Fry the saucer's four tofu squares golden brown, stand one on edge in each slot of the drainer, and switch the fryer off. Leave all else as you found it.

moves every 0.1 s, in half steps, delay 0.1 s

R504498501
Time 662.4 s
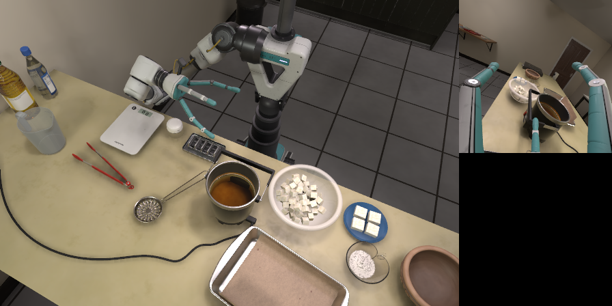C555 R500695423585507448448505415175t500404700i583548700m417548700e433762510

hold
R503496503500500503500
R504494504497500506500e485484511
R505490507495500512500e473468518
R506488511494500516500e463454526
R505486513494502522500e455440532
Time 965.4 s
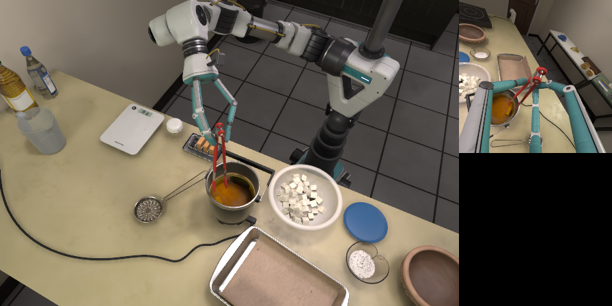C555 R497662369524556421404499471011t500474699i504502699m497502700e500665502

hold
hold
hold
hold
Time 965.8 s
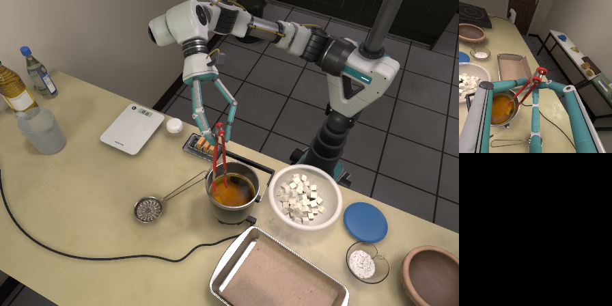C555 R497662369524556421404499471011t500474699i504502699m497502700e500665502

hold
hold
hold
hold
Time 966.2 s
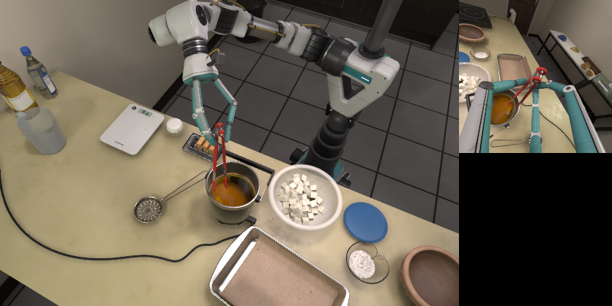C555 R497662369524556421404499471011t500474699i504502699m497502700e500665502

hold
hold
hold
hold
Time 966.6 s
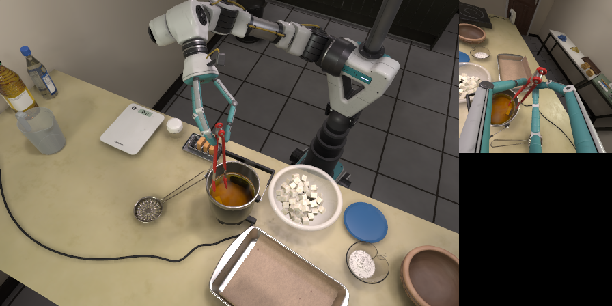C555 R497662369524556421404499471011t500474699i504502699m497502700e500665502

hold
hold
hold
hold
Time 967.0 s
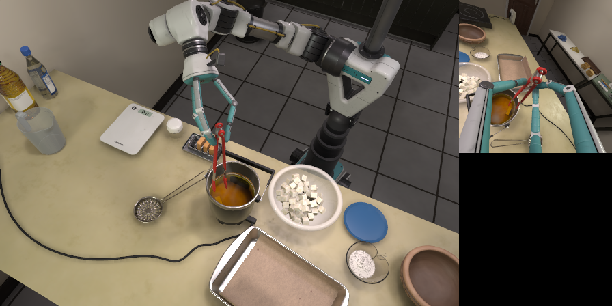C555 R497662369524556421404499471011t500474699i504502699m497502700e500665502

hold
hold
hold
hold
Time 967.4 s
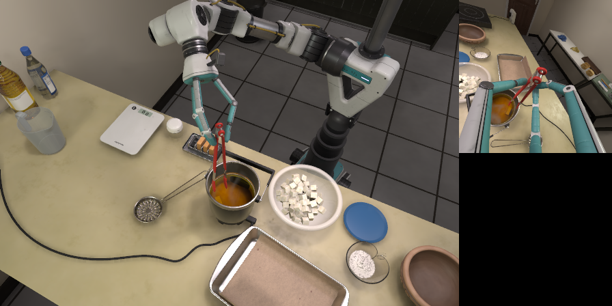C555 R497662369524556421404499471011t500474699i504502699m497502700e500665502

hold
hold
hold
hold
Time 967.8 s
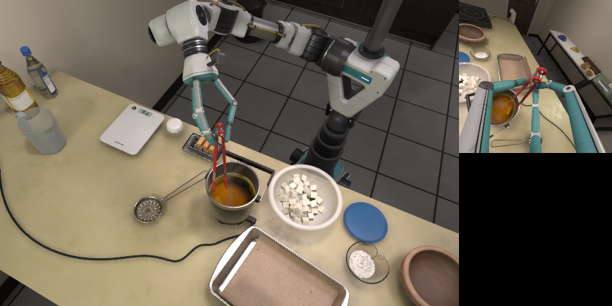C555 R497662369524556421404499471011t500474699i504502699m497502700e500665502

hold
hold
hold
hold
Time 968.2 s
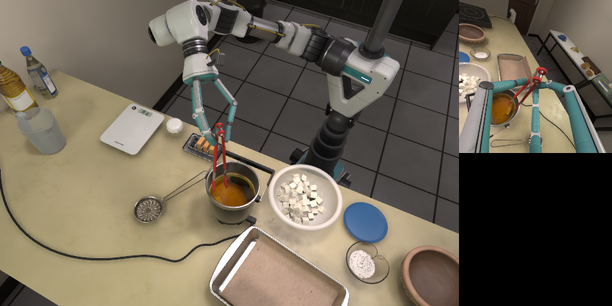C555 R497662369524556421404499471011t500474699i504502699m497502700e500665502

hold
hold
hold
hold
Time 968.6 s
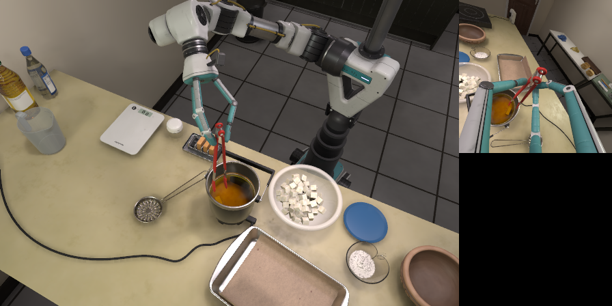C555 R497662369524556421404499471011t500474699i504502699m497502700e500665502

hold
hold
hold
hold
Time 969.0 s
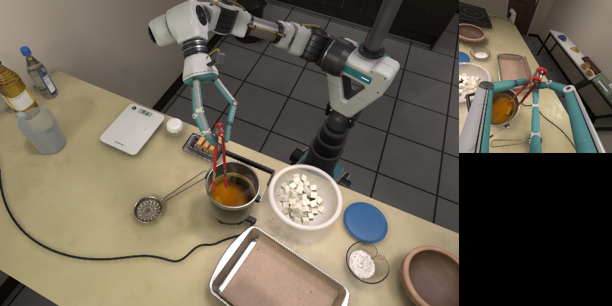C555 R497662369524556421404499471011t500474699i504502699m497502700e500665502

hold
hold
hold
hold
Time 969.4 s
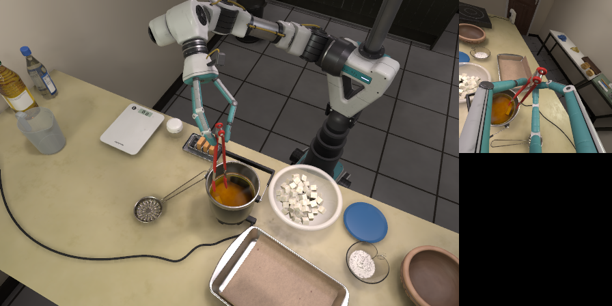C555 R497662369524556421404499471011t500474699i504502699m497502700e500665502

hold
hold
hold
hold
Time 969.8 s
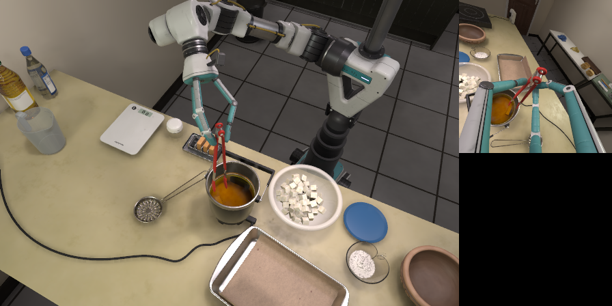C555 R497662369524556421404499471011t500474699i504502699m497502700e500665502

hold
hold
hold
hold
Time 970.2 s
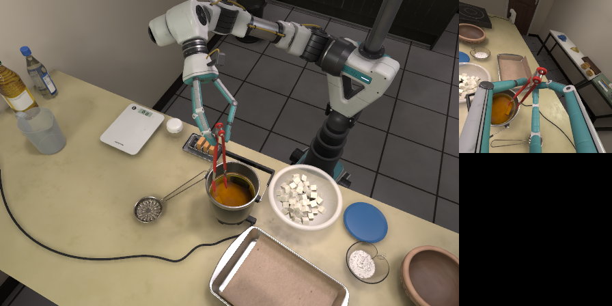C555 R497662369524556421404499471011t500474699i504502699m497502700e500665502

hold
hold
hold
hold
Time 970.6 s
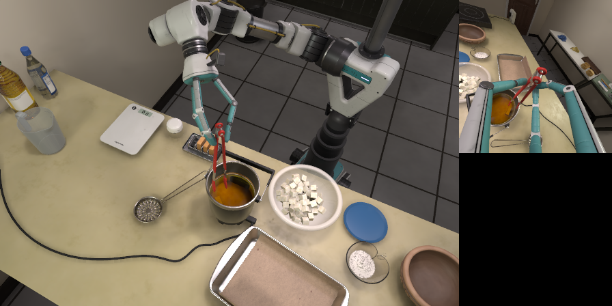C555 R497662369524556421404499471011t500474699i504502699m497502700e500665502

hold
hold
hold
hold
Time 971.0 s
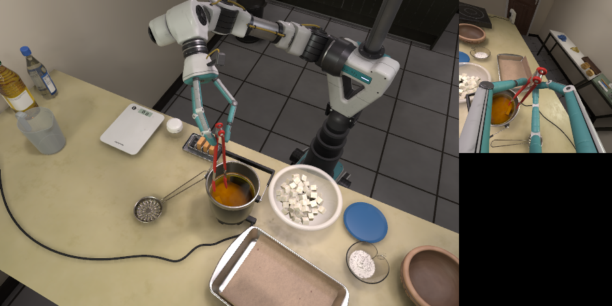C555 R497662369524556421404499471011t500474699i504502699m497502700e500665502

hold
hold
hold
hold
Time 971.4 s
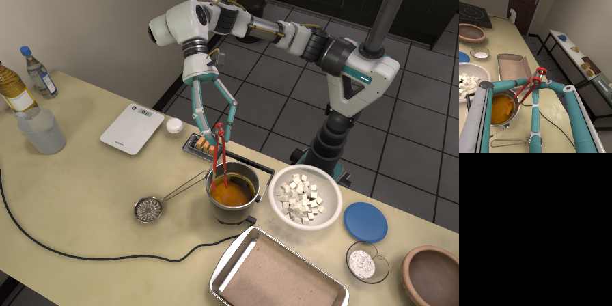C555 R497662369524556421404499471011t500474699i504502699m497502700e500665502

hold
hold
hold
hold
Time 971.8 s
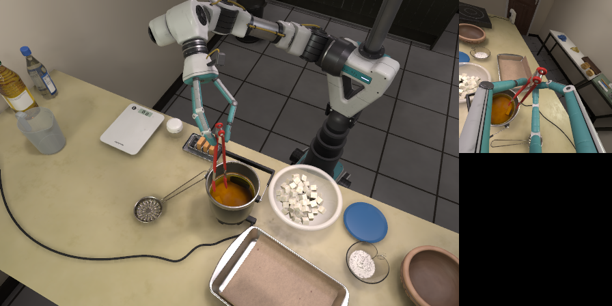C555 R497662369524556421404499471011t500474699i504502699m497502700e500665502

hold
hold
hold
hold
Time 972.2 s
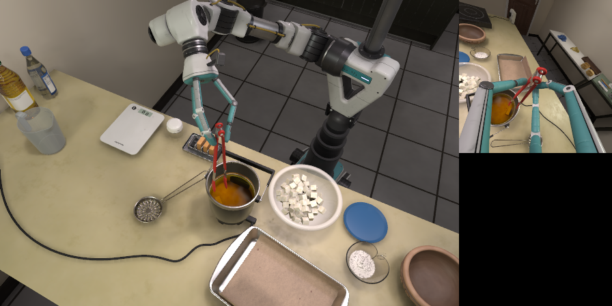C555 R497662369524556421404499471011t500474699i504502699m497502700e500665502

hold
hold
hold
hold
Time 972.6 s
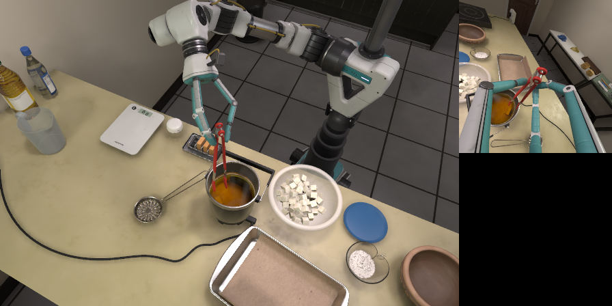C555 R497662369524556421404499471011t500474699i504502699m497502700e500665502

hold
hold
hold
hold
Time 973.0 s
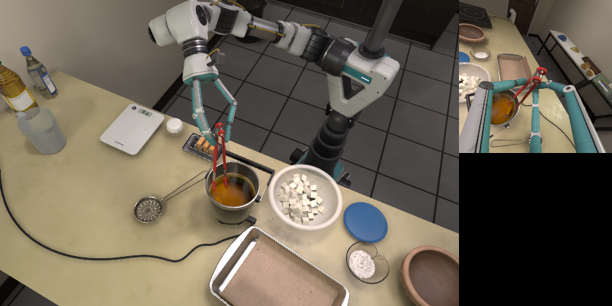C555 R497662369524556421404499471011t500474699i504502699m497502700e500665502

hold
hold
hold
hold
